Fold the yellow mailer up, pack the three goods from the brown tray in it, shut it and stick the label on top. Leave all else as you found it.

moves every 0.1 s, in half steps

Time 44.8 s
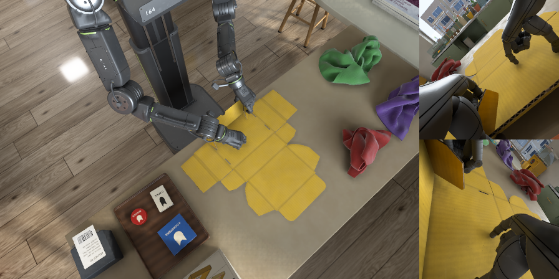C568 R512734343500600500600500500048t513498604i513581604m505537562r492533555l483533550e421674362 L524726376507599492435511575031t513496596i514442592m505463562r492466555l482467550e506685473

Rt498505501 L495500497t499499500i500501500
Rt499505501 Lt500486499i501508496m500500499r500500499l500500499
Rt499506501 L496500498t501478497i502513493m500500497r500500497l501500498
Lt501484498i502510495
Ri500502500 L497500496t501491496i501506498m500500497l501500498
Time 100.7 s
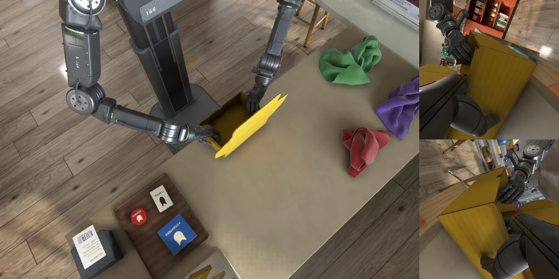C568 R490729341539586468580486559014t510531601i519557604m504557605r489558602l477556592e389670361 L536730377521586454578513561003t514468603i521452604m505452604r490450602l477449592e562643460

hold
hold
hold
R498510495 Lt506465478i496515493l503504499
R498506495
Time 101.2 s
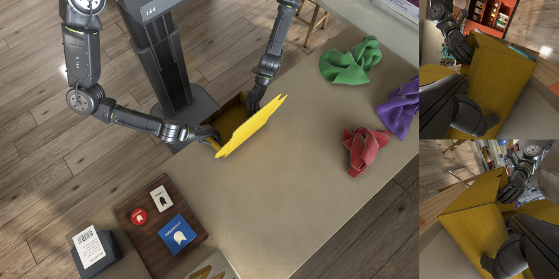C568 R490729341539586468580486559013t511531601i519556604m504557604r489557602l477556592e389670361 L536730377521587454578513561003t514468603i518452604m505452604r490450602l478449592e562643460

R498502495
R498500495 Li499516492l502503499
R498500495502500501500
R499498497t507533480i498480492m500488496r500495499
Ri498485494m500489496r500496499l500496500 Ll501502499
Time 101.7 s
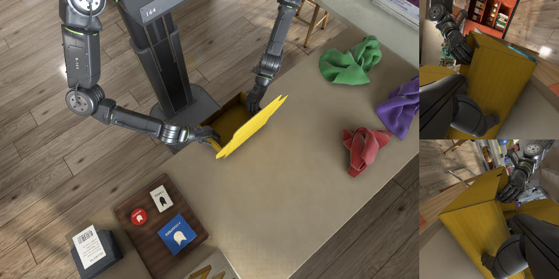C568 R490729340539587468580486559004t511534600i518549603m503552604r489554601l477556591e388670360 L536730376521587455578513561003t514468603i517452604m505452604r490450601l478449592e563643460

Ri498484494
Rr501495499
Rt507532479l501495499
hold
Ll500502499
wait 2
R500502500t506527485i502487495m501492497r500496499l500496499 Lt505471485i500512495m499514492r500503499l500501500
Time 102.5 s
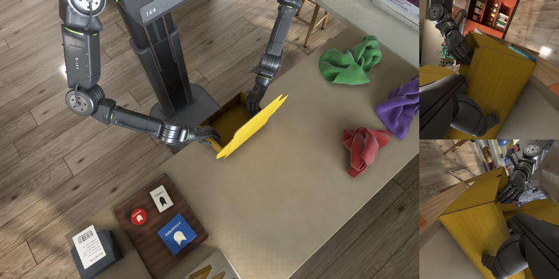C568 R490728341539587468579486559004t510534601i515549603m503551604r490553602l476555592e388670360 L536730376521587455578513561003t514468603i517452604m505452604r490450601l477449591e562643460

R500504500t505520491i503492497m501494498r500497499 Lt504479490i501508497m499512493r500502499
R500508500t504513495i503496499m500496498r500498500l500497500 Lt502485494i501504499m498509495
R499512502t503510497i501499500m500497499r500499500 L497504501t501488496i501502500m497507497r500501500
R499518502t502508498i500501501m500498499 L497508501t501490497i500501500m500505498
R499524502t502506498i500502500 L497512501t501491497m500504498r500501500l500501500
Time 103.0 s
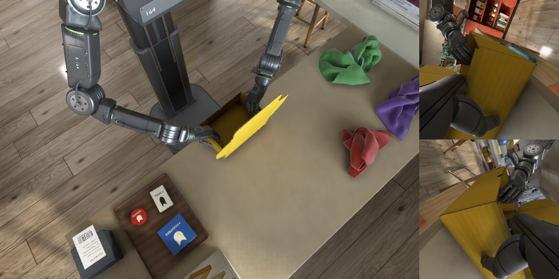C568 R490729341539586468579486559006t510533602i518550604m503551604r490554602l476555592e389670360 L536730376521587454578513561005t513469604i518451605m503451604r490450602l477449591e562643460

R500528500t502504499i500501500m500498499 L498516499t501492498i499500500m501503499
R500526500t503503499i500498499m500499500r500499500l501496499 L498522499t501493498m500503499
R498526499 L498528499t501494498
R498526499 L500530500t501492497i500503499m500502500l501500500
R498526499m500501500r500499500l501499500 L500530500i500502499
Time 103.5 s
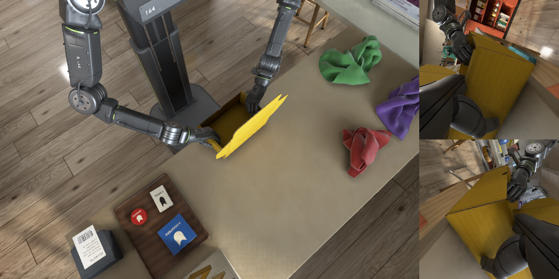C568 R490732341539587468580486559007t509531602i518549604m503551604r490553602l475554592e391671361 L535731376520587455578514561006t511471604i517452605m503452605r490451602l477449591e562643458

R498524499t504503500i499500500m500499500 L502528501
R498516499t504504500 L502520501t503491498m500501500
R498508499r500498499 L504510502t503491498
R498500499i500499500m500498500 L504504502
R498496499 L504500502
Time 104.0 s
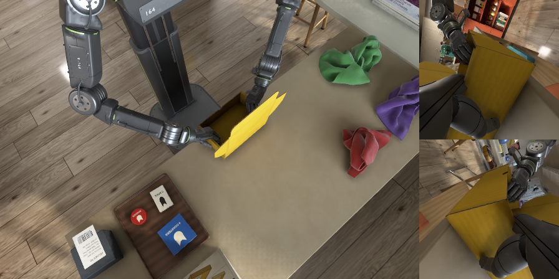C568 R490732341538587469580486558007t511531603i517550604m503551605r490553602l476555592e391671361 L535731376521587456577513562006t511471604i517452604m503452605r490451602l477449591e562644459

R498496499t503505499i501498500r500499500 L501500503
Rm500497499 L501500503496502500500
hold
Rt501506498i500498499 L498502504
R496498500 Lt500493498
hold
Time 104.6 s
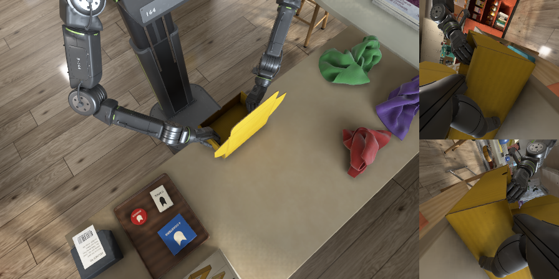C568 R490731341538587468580486559007t511531603i518549604m503551605r489553602l476555592e390671361 L536731376521587456578513562006t512471604i517452604m503451605r490450602l477449591e562644460

Rr500498499 B501496500
Lt500492498i500503500m500503499 B502485500
B504469500
Rr500499500 Li500502499 B505455500
B506447500
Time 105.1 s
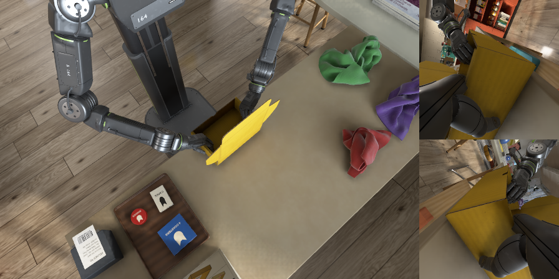C568 R483731334538587468580487559007t511531603i518549604m503551605r489553602l476555592e382671353 L529731369521587455578514562006t512471604i518452605m503452605r490450602l477449592e554644452

B506447499
B506453499
B504465500
Lm501503498 B502481501
Rr500498499
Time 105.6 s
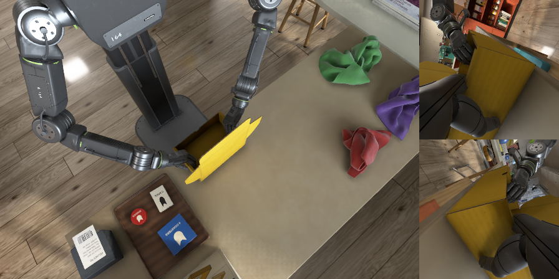C568 R466732318538587468580486558007t511531603i518549604m503551605r489553602l476555592e367671339 L512731353521587456578513562006t512470604i518452604m503452605r490450602l477449592e539644438

hold
R501498503t501506498m500497499
Ri499498500
Rr500499500
hold
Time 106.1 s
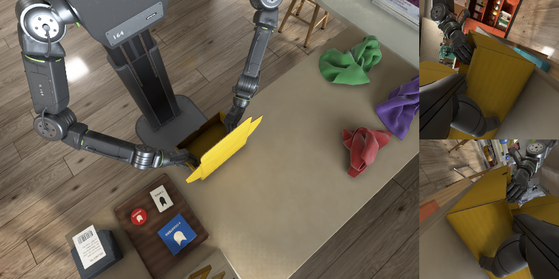C568 R467732319538587468580486559007t511531603i517549604m503551605r489553602l476555592e367671339 L513731354521587455578513562006t512470604i518452604m504452605r490450602l477449592e539644438

hold
Rt500506498 Lt500492497
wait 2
R504500495500500500500 L504500493500500500500
R511498487500502500500 L510500485500502500500
R519498474 L521500470m500502499
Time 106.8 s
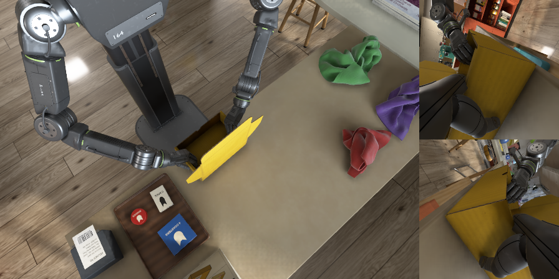C568 R468731318538587468580487558007t511531603i517549605m503550605r489553602l476555592e368671338 L514731353521587456577513562006t512471604i518452604m504452605r490450602l477449592e540643436

R526500464501504498500l499499500 L532500458498506499500
R533500456501504498500 L541500449
R534500457500506500500 L544500446498506499500
R529498463l500498500 L538500454500506500500e483474425
R522498473498504499500t501505499 L529500468t500494498
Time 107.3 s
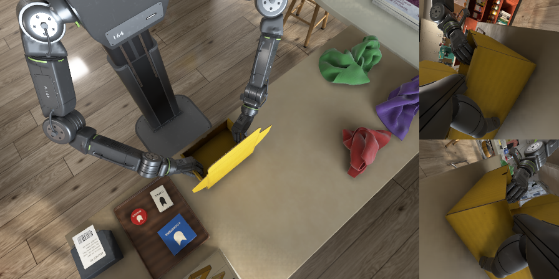C568 R473732311537587468582487556006t511530603i517549604m503550605r489553602l476554592e376671336 L520731345520587455579513560006t512471604i518452604m504452605r490451602l477449592e539635418

R512496484t500502500i500499500m500499500l500499500 L518498482t500498500i500501500m500501500
Rt500499500i500501500m500501500r500501500l500501500 L508498493t500501500i500499500m500499500r500499500l500499500
R501492498t500499500i500502500m500502500r500502500l500502500 L504494497t500501500r500498500l500498500e500504504
R501486498t500498500i500502500m500502500r500503500l500503500 L500486500t500502500i500498500m500498500r500498500l500497500
R504466495496496500500t500497500i500503500m500503500r500503500l500503500 L498464499495496496500t500503500i500497500m500497500r500497500l500497500
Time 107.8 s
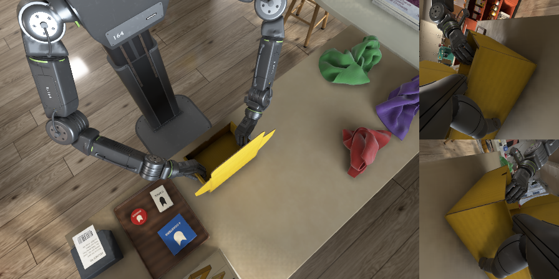C568 R476731308536587467582487555010t510529604i517551605m503552606r489555602l476556592e378671335 L523730341519587455580512559010t512473604i518450605m504450605r490449602l477447592e538634416

R508444493494490499500t500498500i500501500m500501500 L497438496496494494500t500506500i500494500m500493500r500494500l500494500
R508432493496488503500t501492500i500507500m500507499r500506500l500506499 L496424498501494498500i500494501
R506430496506488505500t501487501i500513501m500512500r500511500l500511499 L496424500509498509500t501504500r500496500
R502434496517490511500t502482501i500518501m500517500r500515500l500515500 L496430505518500522500m500498500
R497440501529492514500t501480500i500519500m500518500r500517500l500515499 L498436508524502532500i500499500e492390429
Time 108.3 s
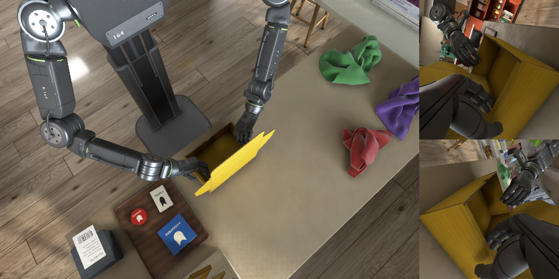C568 R477719306536588470579488560037t511515605i517564606m503565605r489567603l476569592e377667330 L523718341518589458578513561023t512479604i518444605m504443605r490443602l477441592e542624419

R497444505536498518500t501483500i500516500m500516500r500515500l501512497 L506442514526498537500i500499500e493414454
R500450513538504518500 L513452520525490541500e500450487
R516462526532516520500 L517466524517482542500e508484520
R531478537526526519500 L518478527511474541500e514512536
R542490545519534520500 L523484527507470541500e516522550
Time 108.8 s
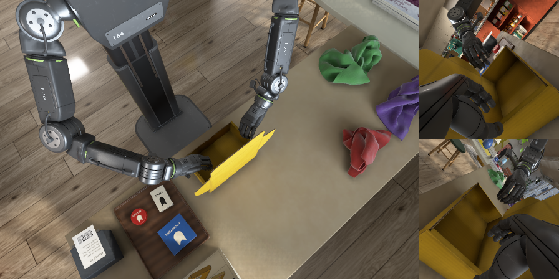C568 R479711310524597490583485553070t512498605i517580606m503581605r489581603l477580590e381663326 L524709344496596471568524569024t513479604i518443605m504442605r490442602l477441592e543614417

R548496548514540520500 L523488527505466540500e516532554
R549498546513542520500 L523490527505466540500e514536558
R548498548513542520500 L523490527506466538500e511534559
R547496545514540518500 L523490527506466538500e509534560
R543498543512538517500 L523490527506466538500e506534556
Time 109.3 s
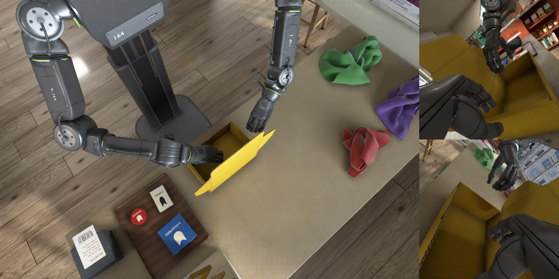C568 R488711319508600495596494527070t512498605i517580606m503581605r489581603l477580590e390666328 L528707349476593472542536583024t513479604i518443605m504442605r490442602l477441592e546620429

R536510535511532514500 L523490527506466538500e504530551
R527524527508524511500 L523490525504466538500e502522546
R514542516505516507500 L524490523504466538500
R505552509 L530490517504470533500
R500542504 L550492502503476526500e497514505
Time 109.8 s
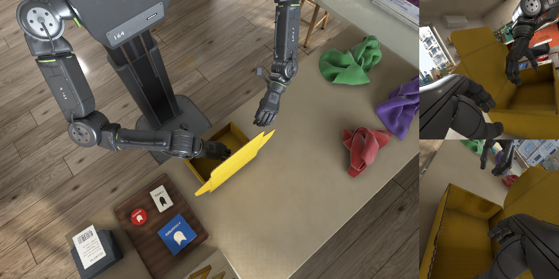C568 R493716324499600501599500511070t512498605i517580606m503581605r489581603l477580590e397669332 L533705354460586468511540591024t513479604i518443605m504442605r490442602l477441592e547624439

L572494489502484519500e494514479
R497508501498500499500 L584496479e492518463
L578498476e490524457
L553498482e491524473
Le494516484
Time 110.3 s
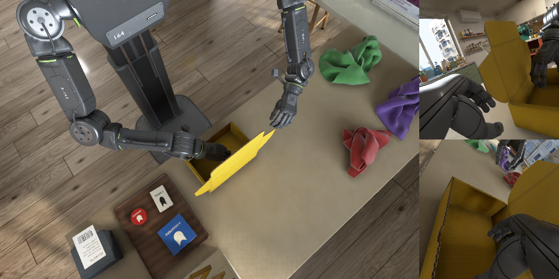C568 R493719324499600500599501510070t512498605i517580606m503581605r489581603l477580590e397669333 L547704351455582465502540592024t513479604i518443605m504442605r490442602l477441592e545627434

hold
hold
hold
hold
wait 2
R496496500 L495496502
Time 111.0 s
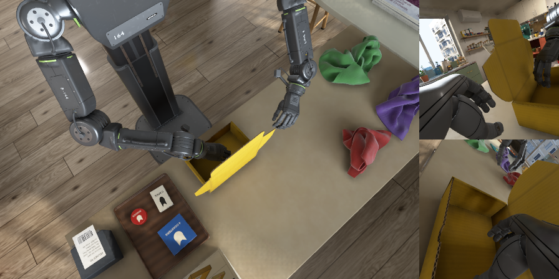C568 R493719324499600500599501510070t512498605i517580606m503581605r489581603l477580590e397670333 L549704350455582465502540592024t513479604i518443605m504442605r490442602l477441592e545628434

hold
hold
hold
R497526501 L505506480
R496554500 L511512459
R496578500 L514518440
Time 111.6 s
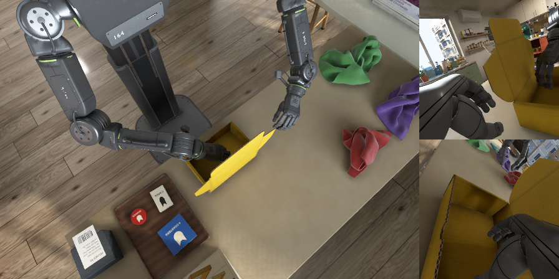C568 R493722324499600500599501510070t512498605i517580606m503581605r489581603l477580590e398670334 L550705348455582465502540592024t513479604i518443605m504442605r490442602l477441592e544629431

R496582498 L507518435
R496570498 L490514439
R496554500 L472510448
R496532503 L458506459
Rm500501501 L453504468
